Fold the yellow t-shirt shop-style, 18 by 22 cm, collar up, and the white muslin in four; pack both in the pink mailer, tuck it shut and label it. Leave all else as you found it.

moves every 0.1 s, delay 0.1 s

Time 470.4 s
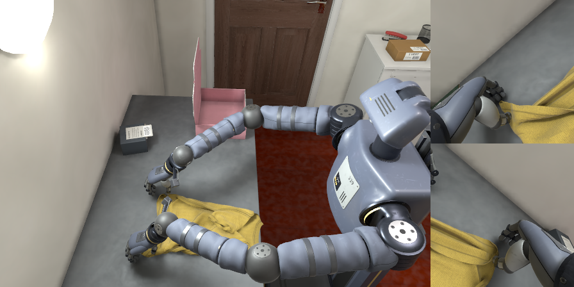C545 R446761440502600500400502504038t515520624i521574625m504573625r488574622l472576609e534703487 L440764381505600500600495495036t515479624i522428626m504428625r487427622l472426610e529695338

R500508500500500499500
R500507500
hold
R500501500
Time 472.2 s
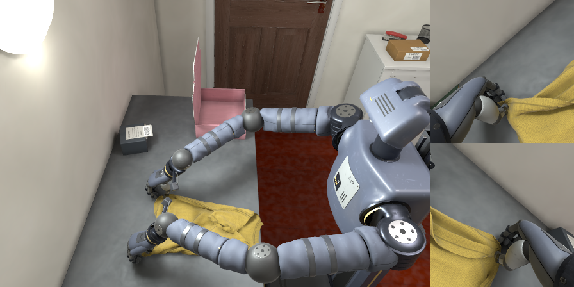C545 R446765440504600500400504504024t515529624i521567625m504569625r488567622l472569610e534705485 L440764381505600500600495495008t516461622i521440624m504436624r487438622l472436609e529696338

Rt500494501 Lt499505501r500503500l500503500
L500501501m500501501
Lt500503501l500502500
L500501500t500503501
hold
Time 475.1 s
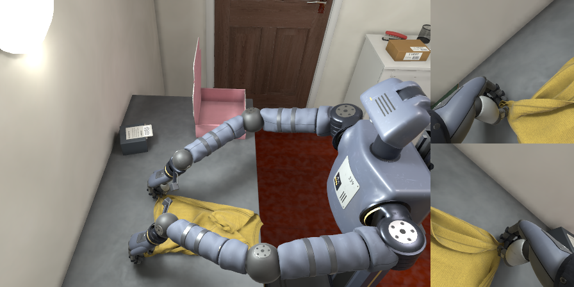C545 R446766440504600500400504504000t516544620i521559623m504560623r488559622l473561610e534706485 L440765381505600500600495495008t515464623i521442625m504440625r487443622l472441609e529696338

R500502500t501503500i499496500 Lt500499500i500501500
Rt500501501i499497500r500499500l500499500 Lt500501501i499500500m500499501
R500502500t500499501i500498500m500500501r500499500l500499500 L500501500t500502501r500501500l500501500
R500502500t500498501i500499500r500498500l500498500 Lt500503501i500499500
Rt500497501 Lt500503501r500501500
R500501500t500497501i500500501r500498500l500498500 Lt500502501i501500500
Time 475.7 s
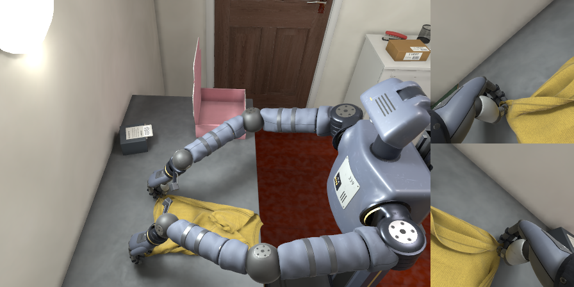C545 R446765440503600500400503504001t515542622i521557624m504559624r488556622l473558610e534706485 L440765381505600500600495495004t515461622i521443624m504441625r487445622l472444609e529696338

Rt500496501r499500500l500500499 Lt500497500i500503500m500502500
R500502500t500494502m500499501r500503500l500503500 Lt501494498i500504499m500502499
Rt500501500i500499499r500499500l500499500 L500502499t501488496i499507498m500504499r500501500l500501500
Rt501508497i500496498m500498499 Lm500504499r500502500l500502500
Rt501511496i500495498m500497498 L500501500t501491497m500503499
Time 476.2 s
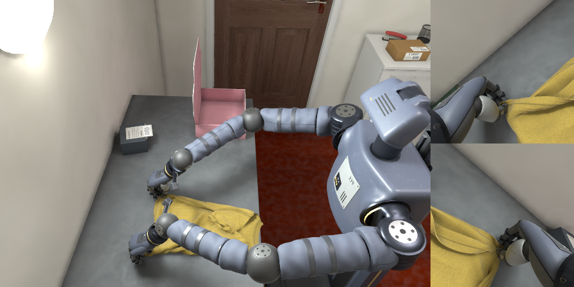C545 R446765440503600500400503504003t515539623i521557625m504558625r488557622l473559609e534706485 L440765381505600500600495495000t516459622i521444624m504443624r487446622l472444609e529696338

Rt501511497i500495499 Lt501490496i500508498
Rt502512496i499494498m500498499 Lt501488496m501503499
Li500509497
Rt502512495i499492497m500498499r500499500l500499500 Lm500504499r500501500l500501500
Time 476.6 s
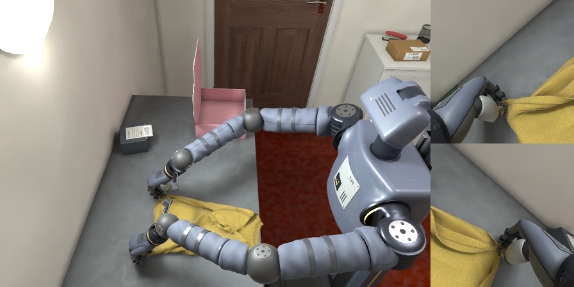C545 R446765439504600500400504504000t515544622i521556625m504556624r488554622l473556609e534706485 L441765381505600500600495495000t516458623i521444625m504444624r487448621l472446609e529696338

Lt501487495r500502500l500502500
Li499510497
Rm500498500
Li499510496m501504498
Lt501486495i499510496l500501500
Lr500501500
Rr500499500
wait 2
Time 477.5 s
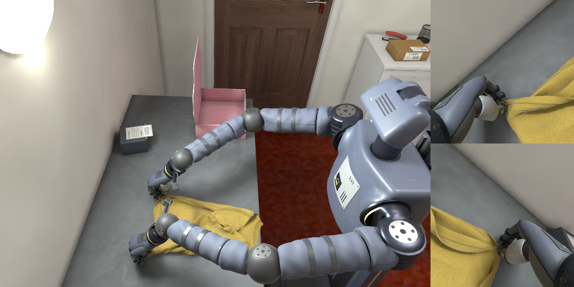C545 R446765439504600500400504504000t515544622i521557625m504555624r488553622l473555609e534706485 L441765381505600500600495495000t516458623i521444626m504445625r487450621l472448609e529696338

R499500501 L499499499
R499498501500500501500 L499497499500500501500
R499496501 L499495499
R499494500500500501500 L499493498500500502500
R499493501 L499492497i500511496
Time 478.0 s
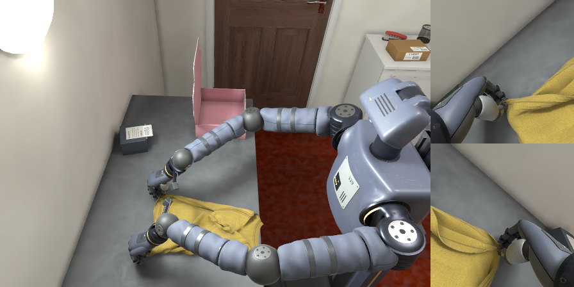C545 R446765440503600500400503504000t515544622i521557625m504554624r488552622l473555609e534706486 L440764381504600500600496495000t515458623i521444626m504445624r487450621l472448609e529696337

R498494501500500501500l500499500 L499493497500500502500
R498495502501500502500 L499495497500500502500m500504499
R498495502 L499496496500500502500t501486494
R498495502500500501500 L499496496500500502500m500504499
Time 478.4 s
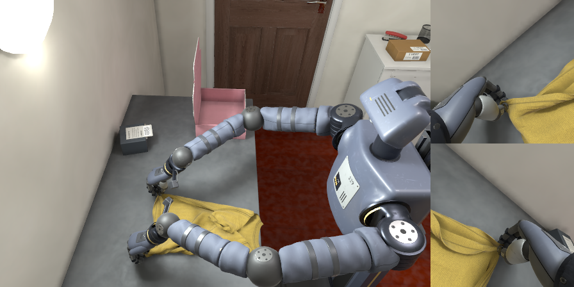C545 R445762440501600500400501504000t515545622i521557625m504554623r488552622l473555609e534705486 L440761379501600500600499495000t516458623i522444626m504446624r487450621l472448609e529694335

R498496502500500502500 L498495495
R497496503500500502500 L499496495500500502500i498512496
R497497503500500502500 L499497495m500504498
R497497503500500502500 L498498494500500501500
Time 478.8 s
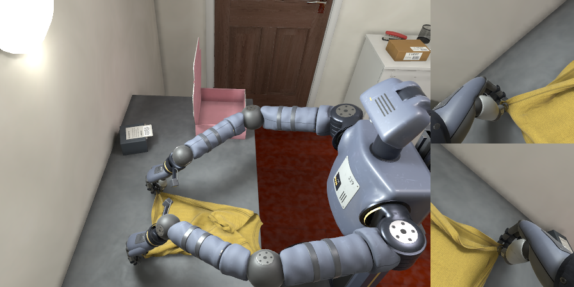C545 R444760441499600501400499504000t515545622i521557625m504554623r488552622l473554609e535704487 L439759377498600500600502496000t516458623i522444626m504447625r487450621l472448609e530693332

R497497503500500502500 L498497493500500501500t501485494r500501500l500501500
R497497503 L498498493500500502500
R497498503500500502500 L499499495
R498499502 L500500497
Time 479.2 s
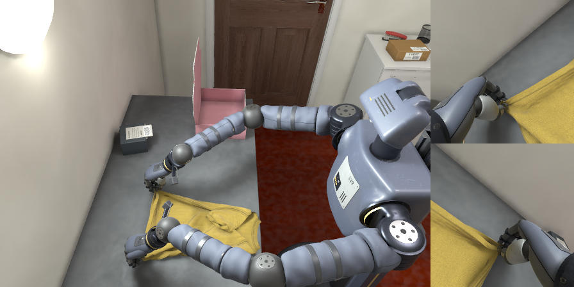C545 R442759443496600501400496504000t515545622i521557625m504554623r488552622l473554609e535704488 L438759374496600500600504495000t515458623i521444626m504447624r487451622l472449609e530692330

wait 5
L500499500
hold
L500500501
R500501500 L500502503
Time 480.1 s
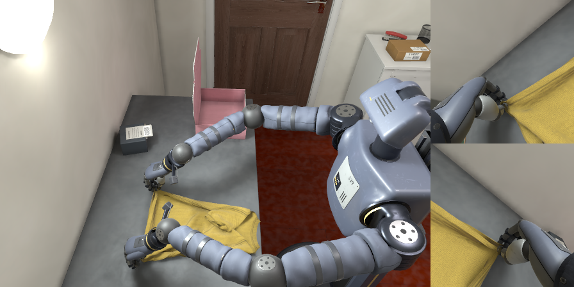C545 R441759443495600501400494504000t515545622i521557625m504554623r488552622l473554609e535704488 L438758374496600500600504496000t515458623i520444626m504447624r487451621l472449609e530692329

R500503500 L500503504
R500504500 L500503505
R500503500 L501504507
R500503500 L501504508
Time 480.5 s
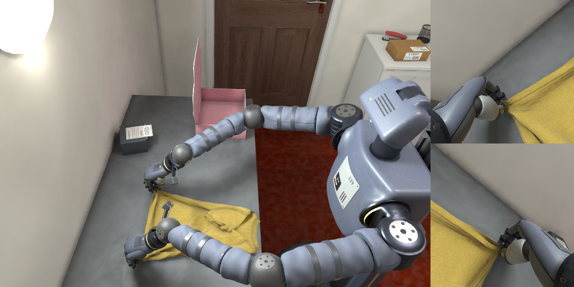C545 R441760443495600500400495504000t515545622i521557625m504554623r488552622l473554609e535704488 L438759375496600500600504496000t515458623i520444626m504447624r487451621l472449609e530693330

R500503500 L501504507
R500504500 L501503506
R500504500 L501503507
R500504500 L501503508
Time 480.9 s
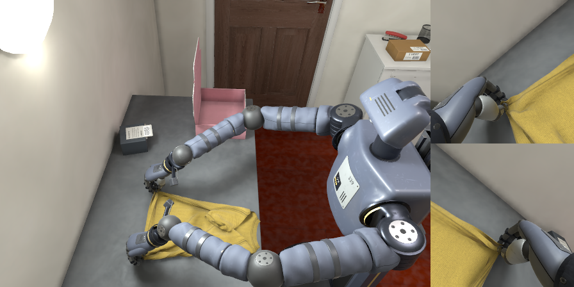C545 R441761443495600500400495504000t515545622i521557625m504554623r488552622l473554609e535705488 L438761378496600500600504496000t515458623i520444626m504447624r487451621l472449609e530694333

R500503500 L501504508
R500503500 L501503507
R500504499 L501503507
R500504499 L501503507e500498506
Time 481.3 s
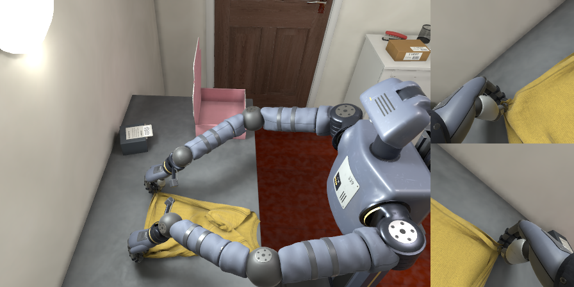C545 R441763443494600501400494504000t515545622i521557625m504554623r488552622l473554609e535706487 L438763382496600500600504496000t515458623i520444626m504447624r487451621l472449609e529695335

R500503500 L501503506
R500503501 L501502505
R500503500 L501503505
Lt501491497i500508497m500501499r500497500l500497500
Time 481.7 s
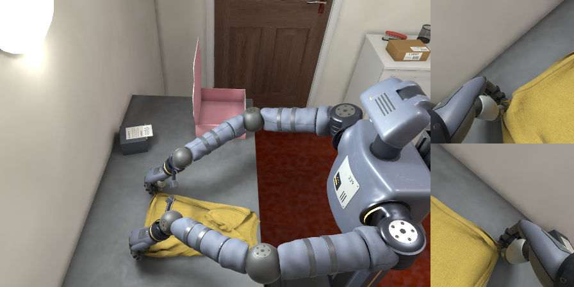C545 R441764443494600500400494504000t515545622i521557625m504554623r488552622l473554609e535707487 L439764384496600500600504496000t515458623i520444626m504447624r487451621l472449609e529695338

Lt500501500i500501499m500496501r500492500l500493500
L500500500t500507501i500498499m500494501r500492500l500490500
Lt499508501i500497499r500492500l500494500
Lt500508501m500497500l500496500
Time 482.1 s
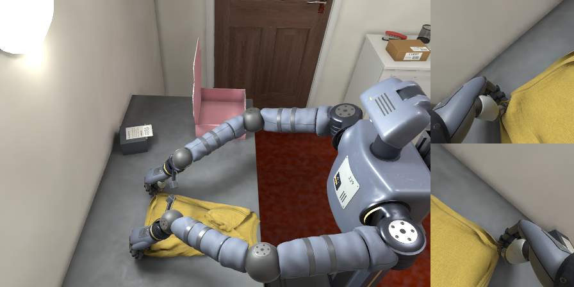C545 R441765443494600501400494504000t515545622i521557625m504554623r488552622l473554609e535707486 L439764385496600500600504496001t515460623i521443625m504444625r487445621l472443609e529696339

Lt500508501i500496500m500497500r500495500l500496500
hold
Lt500507500i500496500m500496500r500496500l500495500
Lt500506500
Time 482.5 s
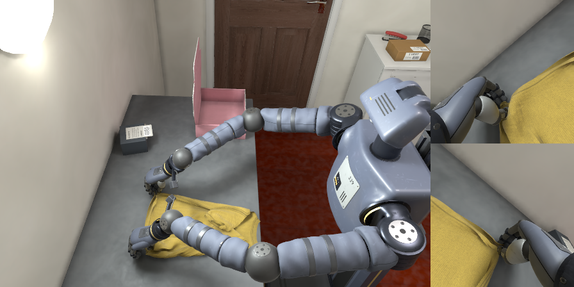C545 R441765443494600500400494504000t515545622i521557625m504554623r488552622l473554609e535707486 L439764385496600500600504496014t515469624i521439625m504440625r487439621l472437609e529696339

Lt500507500i500496500m500496500r500496500l500496500
hold
Lt500506500i500496500m500496500r500496500l500496500
L499500500t500504500
